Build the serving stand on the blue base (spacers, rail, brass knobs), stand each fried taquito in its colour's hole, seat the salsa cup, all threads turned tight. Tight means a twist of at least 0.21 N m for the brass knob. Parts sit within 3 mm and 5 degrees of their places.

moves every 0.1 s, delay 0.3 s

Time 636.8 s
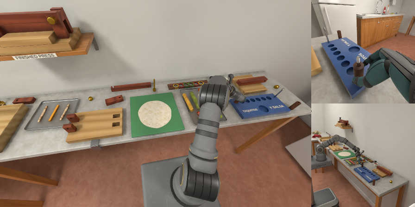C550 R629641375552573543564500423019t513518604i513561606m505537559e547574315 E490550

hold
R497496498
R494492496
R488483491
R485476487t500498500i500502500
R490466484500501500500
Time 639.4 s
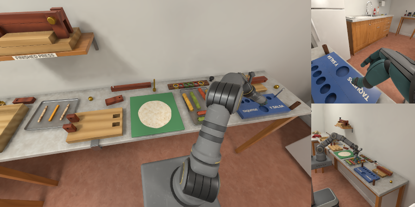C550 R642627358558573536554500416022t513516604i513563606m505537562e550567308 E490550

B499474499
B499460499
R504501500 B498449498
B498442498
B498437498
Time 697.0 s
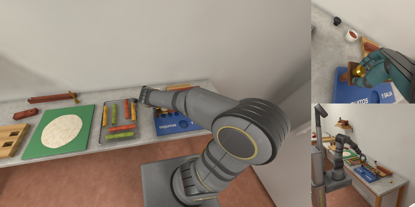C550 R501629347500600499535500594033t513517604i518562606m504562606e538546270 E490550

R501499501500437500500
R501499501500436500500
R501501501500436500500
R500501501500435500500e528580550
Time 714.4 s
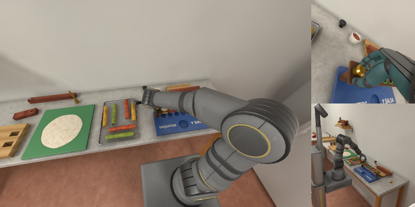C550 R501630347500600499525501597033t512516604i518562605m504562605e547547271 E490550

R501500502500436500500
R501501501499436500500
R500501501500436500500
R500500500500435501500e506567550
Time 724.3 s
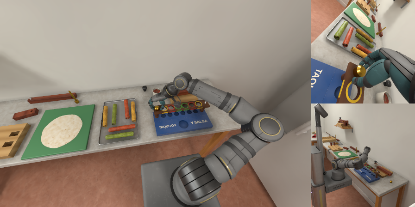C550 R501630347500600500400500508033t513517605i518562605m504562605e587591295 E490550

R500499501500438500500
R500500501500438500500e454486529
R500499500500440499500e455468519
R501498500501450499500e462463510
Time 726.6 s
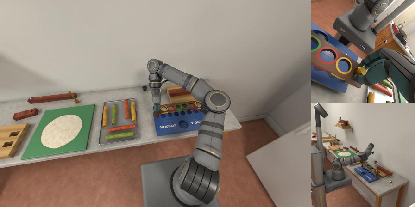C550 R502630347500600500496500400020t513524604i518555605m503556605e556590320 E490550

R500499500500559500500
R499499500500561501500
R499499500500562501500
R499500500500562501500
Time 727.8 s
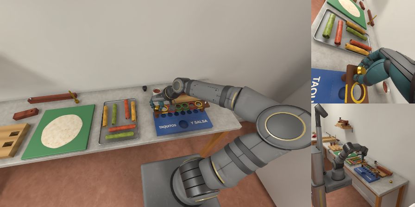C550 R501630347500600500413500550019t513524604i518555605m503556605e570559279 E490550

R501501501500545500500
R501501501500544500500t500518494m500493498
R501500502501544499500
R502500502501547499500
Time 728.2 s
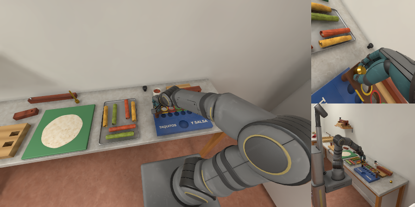C550 R501630347500600499464500593019t514524604i518556605m503556605e549547264 E490550

R502500502501553499500e472500519
R503500502500559499500
R503500501500562498500e440505515
R503500501500563498500e424512508
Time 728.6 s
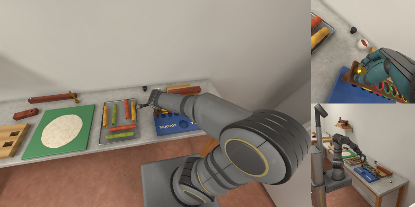C550 R501630347499600499519501598019t513524604i518555605m503556605e540546264 E490550

R502499500501563498500
R502499500501557499500
R501499499500547500500
R501499499499532500500
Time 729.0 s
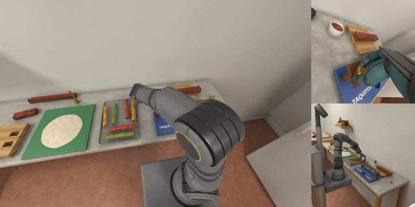C550 R501630348499600500582501557019t513523605i518554605m503555605e522547270 E490550

R500499499499518500500i499490497m501495499
hold
R500499498
hold
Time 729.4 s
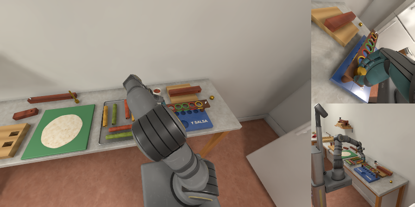C550 R502630348500600500600500507020t511522604i518553605m503555605e502555273 E490550

hold
R501499498500505500500t505524492i499488496m500493497
R501499498500512500500t506529488i499484494m500491496
R501499498500521500500t506530487e490509512
R501499498499527500500
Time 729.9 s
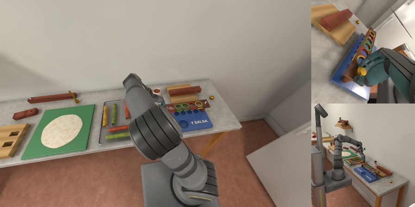C550 R502630348500600501600500503020t511522604i518554605m504556605e500556274 E490550

R501499498499531500500t507530488
R502499498499532500500
R501499497499528500500t512530488i497485494e494512517
R501498497499521500500t511523493i498489496m500493498
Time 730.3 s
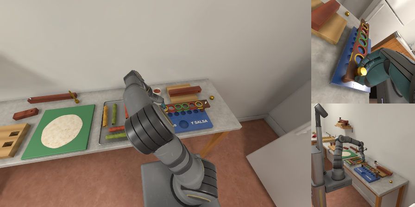C550 R502630348500600501597500477018t508523604i520552605m504555605e497559278 E490550

R501498498499512500500t505508499i499496499m500498500
Rt501499500i500501500m500502500
Rt502499500i500502500m500503500
Rt502499500i500503500m500504500
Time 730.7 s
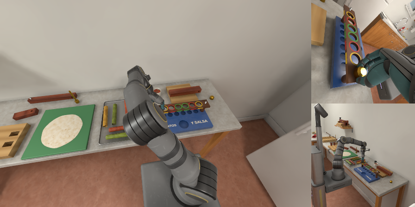C550 R502630347500600500585500447017t505523604i520552605m504554604e494563284 E490550

Rt502499500i500503500
Rt504495500i500506500m500506500
Rt507495500i499507500
Rt509496501i498506501m500503501
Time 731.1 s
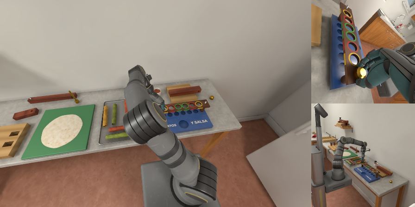C550 R502630347500600500583500445024t504520604i520554605m504557605e494564285 E490550

Rt509499501
Rt504501500
Rt500502500
hold
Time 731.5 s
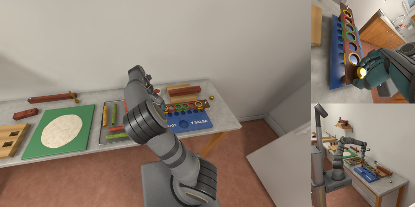C550 R502630347500600500583500445035t511514604i519561605m504562605e494564285 E490550

hold
R500500500500492500500
R500500500500483500500
R500500500500470500500
R500499501500461501500e514480476
R500499501500455500500
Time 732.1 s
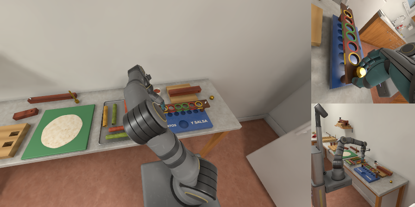C550 R502630347500600500585500447034t513516604i518562606m504562606e494564285 E490550

R500499500500455500500
R500500500500462500500e526480480
R499500500500471500500
R500500501500483500500
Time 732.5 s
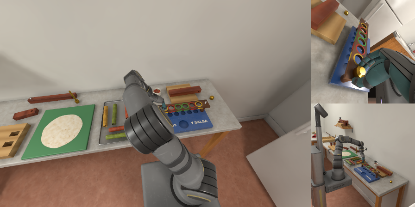C550 R502630347500600500599500488033t513516604i518562606m504562606e498558277 E490550

R500500501
hold
Rt500502500i500496500m500497500
Rt500505500i500494500m500494500
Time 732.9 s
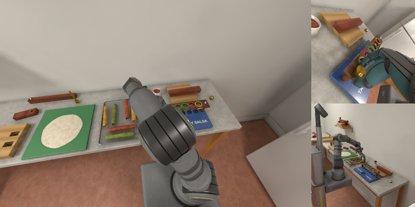C550 R501630347500600500596500528033t513516604i518562606m504562606e505552271 E490550

R501500500i500494500
Rt500504500i500494500m500494500
Rt500504500i500499499m500494499
Rt500499500m500494499
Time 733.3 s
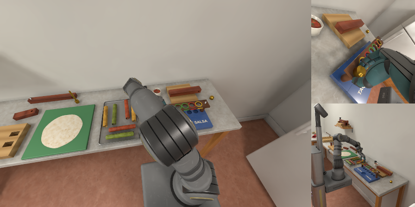C550 R501630347500600500596500529029t513518604i518559606m504559606e506552271 E490550

Rt500510498i499491498m500497499
Rt501520493i499484495m500494497
R500500500500501500500t502528490i499479493m500491496
R500500500500506500500t502528489i499479492m500490496
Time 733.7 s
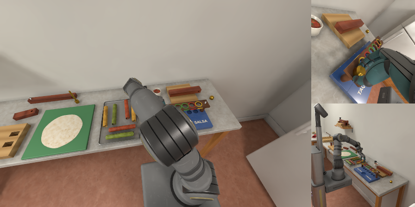C550 R501630347500600500596500529023t513520605i518557605m504555606e506552271 E490550

R501499500500512500500i498480492
R501499500500521501500
R501499500500528500500e482514514
R501500499500532500500
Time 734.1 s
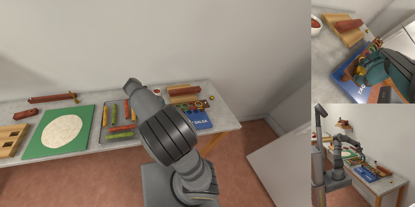C550 R501630347500600500596500527019t514523604i520554605m503554605e505553271 E490550

R500500499500533500500
R500499498500528500500t508527489i498482493m501489495
R500499498500522500500t507521493i498486495m500491496
R500499497500513500500t504507499i499496499m500496499
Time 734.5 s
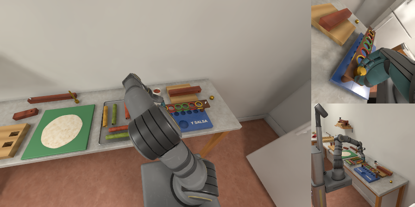C550 R501630347500600500600500497019t509523604i519553605m503555606e499557275 E490550

Rt503499500i500501500m500499500
R500499498t503498500i500502500m500501500
Rt503498500i499503500m500501500
Rt501498500i499502500m500502500
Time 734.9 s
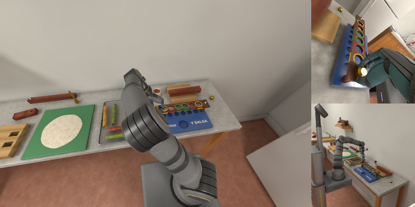C550 R501630347501600500595499469019t505523603i519553605m503556606e494561280 E490550

Rt501495501i500505500m500505500
Rt503495501i499506500
hold
Rt503499500i499502500m500501499
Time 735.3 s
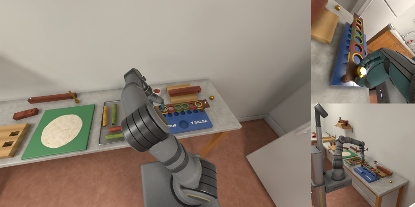C550 R501630347501600500594500467025t508520604i519557605m503558606e494561280 E490550

hold
hold
Rt501500500
hold
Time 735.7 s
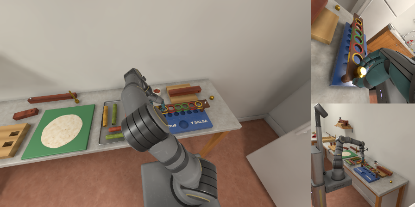C550 R501630347501600500594500467034t512516604i518562605m503562605e494561280 E490550

hold
R501500500500490501500e507493495
R501500500500478501500
R501500500500462500500
R501499500500451500500e531474474
R501499500500443500500
R501500500500441500500e560471481
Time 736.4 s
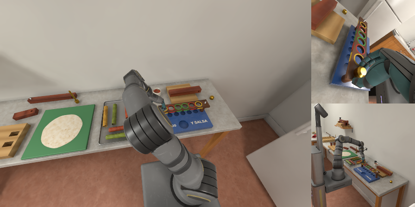C550 R501630347500600500599500483034t512516604i518562605m503562605e496559278 E490550

R501501500500441500500
R500501500500441500500
R500500500500441500500e587492505
R500500500500441500500
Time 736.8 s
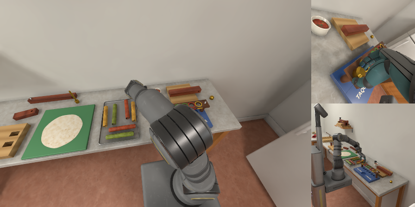C550 R501630347500600500587500550034t512516604i518562605m503562605e510550270 E490550

R501499501500441500500
R501500501500441500500e575520504
R501500501500441500500
R501499500500441501500
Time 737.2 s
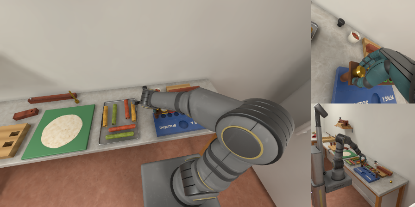C550 R501630347500600500530500595034t512516604i518562605m503562605e540546270 E490550

R500499501500441501500
R501500501500442500500
R500501501500451500500
R500501500500462500500
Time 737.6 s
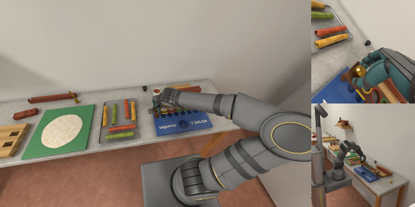C550 R501630346500600500458500591034t512516604i518562605m503562605e567556274 E490550

R500500500500477500500
R500500500
hold
Rt500503500i500497500m500497500
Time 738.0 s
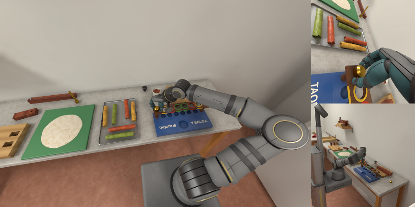C550 R501630346499600500415500553034t512516604i518562605m503562605e585578285 E490550

Rt500505500i500495500m500495500
Rt500505500i500495500
Rt500504500i500494500m500495500
Rt500504500i500494500m500495500
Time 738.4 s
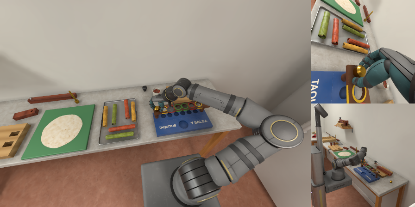C550 R501630346500600500413500549031t513517604i518561605m503561605e586581287 E490550

Rt500499500i500499500m500495500
Rt500501500i500497499m501500500
Rt501512497i500491497m500497499
Rt502524492i499484495m500494497
Rt503530488i499479492m500490496
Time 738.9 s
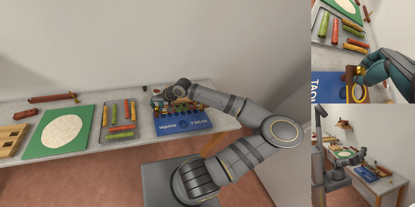C550 R501630346500600500413500549023t512520605i518557606m503555606e586581287 E490550

R500500500500501500500t504528489
R500500500500506500500i499479492
R500499500500512500500
R500499500500520500500t504521493i499484495m501493498
R501499501500526500500t506523492i499484494m501493497e483467482
R501500501500530500500t507526490i498482493m501491496
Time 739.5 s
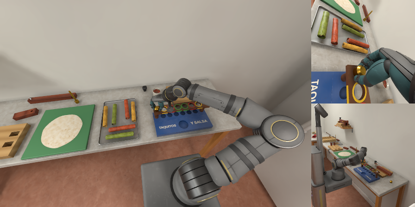C550 R501630346500600500414500551019t511523604i518555605m503554605e586580286 E490550

R501500501500532500500t509528488i498480492m500489495
R501500501500532500500
R501500502500531500500t510529488
R501499502500526500500
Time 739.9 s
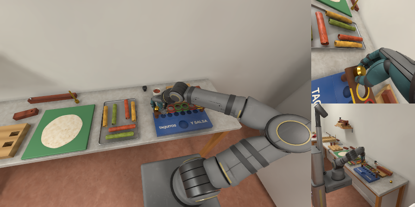C550 R501630346500600500431500573019t509523604i519554605m504555605e581569281 E490550

R501499502500521500500
R502499502500513500500t513528489
hold
Rt514528488
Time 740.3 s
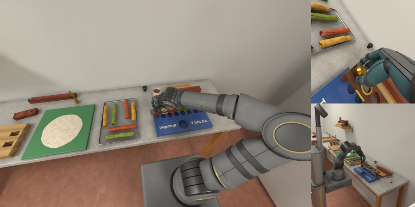C550 R501630346499600500462500593017t507524603i522552605m503555605e568556274 E490550

hold
hold
R501499502500503500500t514528488i495481492
R501499502500507500500
R501499502500512499500
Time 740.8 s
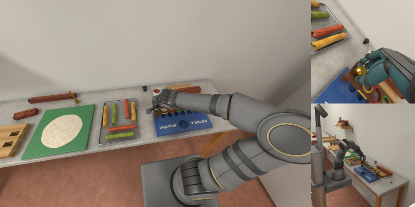C550 R501630346499600500473500596017t509524604i522552605m503554605e564553272 E490550

R502499502500516499500
R502499502500515500500
R502499502500512500500t512529487
R502499502500508500500
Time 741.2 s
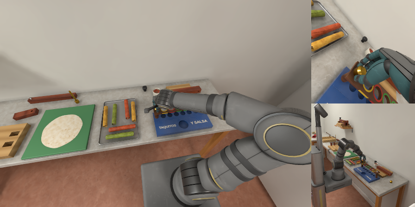C550 R500630346500600500481500598018t512523604i520553605m502554605e561552272 E490550

hold
hold
hold
R503499502500506500500
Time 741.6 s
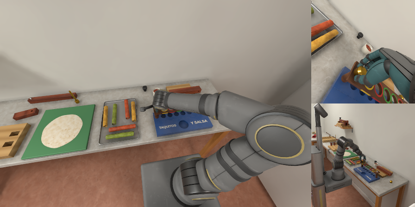C550 R500630346500600500494500600018t511523604i520552605m502555605e556550271 E490550

R503499502500513500500t514529487
R502499503500521500500
R502499503500526500500
R502499503500525500500
R502499503500521500500
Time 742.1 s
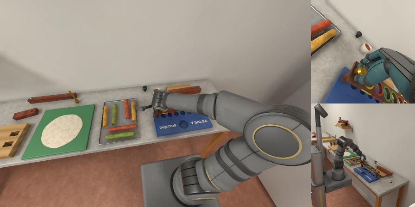C550 R500630346500600500500500600018t511523604i520552605m503555605e554549271 E490550

R503499501499513500500t500521491i498484493m502487495
Rt491509497i499489495m501492498
R502498499500502500500
Rt491508497i499489495m500493497
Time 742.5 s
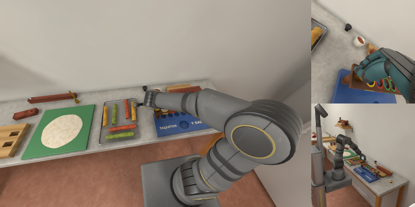C550 R500631347500600501528500596000t526542597i518544602m503550603e544546270 E490550

Rt492509496i499488495m500493497
hold
Rt493509496i500487494m500494498
Rt490511495m500494498
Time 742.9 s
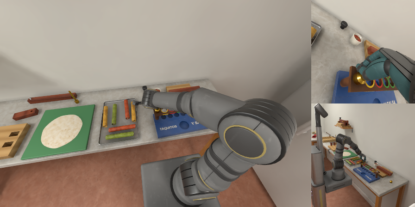C550 R501630347500600501533500594000t524545597i516542602m504546603e541546270 E490550

Rt489504498i497494498m500496499
Rt491496501i500498500m500499500
Rt491489504i501503503m500502502
R500500500500500500500t491489504i501504503
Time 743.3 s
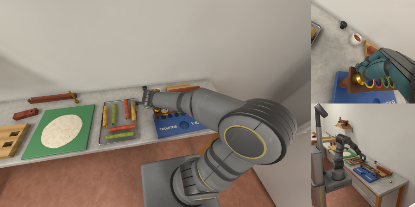C550 R501630347500600501534499594000t525545598i517540603m503544603e541546270 E490550

R501497501t491491503i500503502
R501493501t493500500i500495498m500498499
R502486500t495511495i499486493m500494497
R502478501t499518490i500485492m501492495
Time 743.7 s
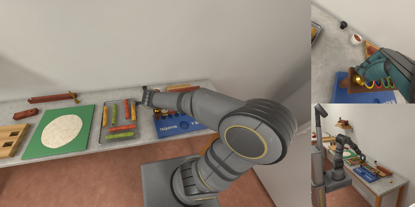C550 R501630347500600501533499594000t523540600i516544606m503545605e541546270 E490550

R504473512500498500500t498512494i502490494m500499498
R508474524500495500500t495492502i502504499m500512502
R514484539499492500500t493477505i501515501m499524504
R521495548499489500500t494474505i502520502m500519503
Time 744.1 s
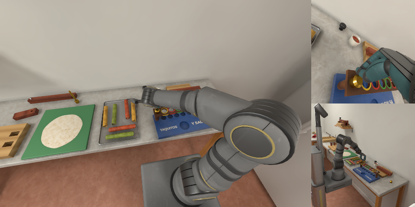C550 R501626348500600501534499594000t519540600i514543605m504540602e545547271 E490550

R527502551500489500500i502517501m500513501
R530504548502489500500t498491501i502508500e501504521
R533505545502490500500m500503500
R539509543501489500500
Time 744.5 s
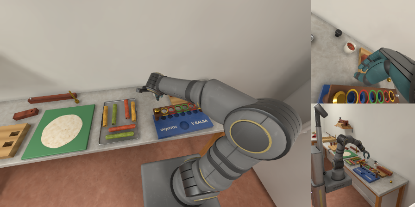C550 R505620359500600499526501597022t515523604i516556606m503559605e544547273 E490550

R545511541500489500500
R549511538500489500500
R552510534500489500500
R555510529500489500500e542530516
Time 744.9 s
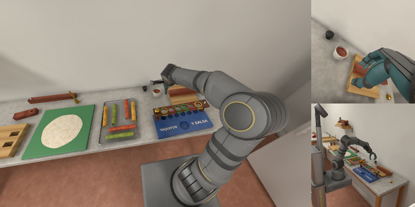C550 R516621376500600500512500599038t513514605i518564606m503564605e549550282 E490550

R558509524500489500500e542532510
R560509519501490500500e540533506
R561508514501490500500e536533502
R561508509500490499500e533533499
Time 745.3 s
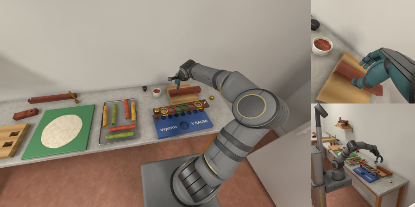C550 R535625388500600500498500600038t513514605i518564606m503565605e563560290 E490550

R562508504500490499500e529533498
R562507500500490500500e526532496
R561509496500491500500e523531495
R560510493500491500500
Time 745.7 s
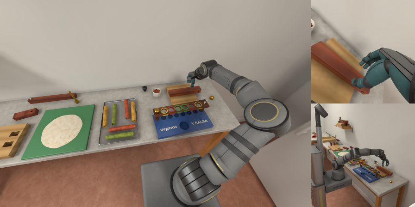C550 R556629394499600500486500599038t513514605i518564606m503565605e577572292 E490550

R555516490500492499500
R548521489500493499500
R538524490500495499500
R526520493500496500500
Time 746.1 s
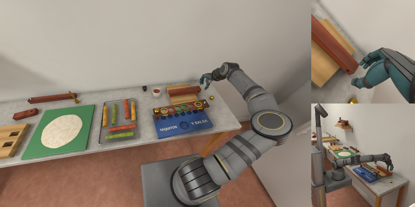C550 R579632393499600500474500597038t513514605i518564606m503565605e586583291 E490550

R515513495
R507506498
hold
hold
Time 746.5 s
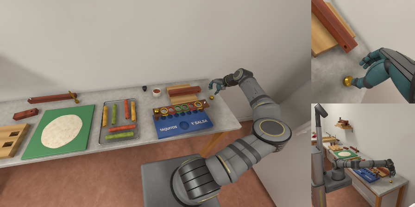C550 R594639390500600500467500594038t513514605i518564606m503565605e590591289 E490550

hold
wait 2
R499499501
hold
hold
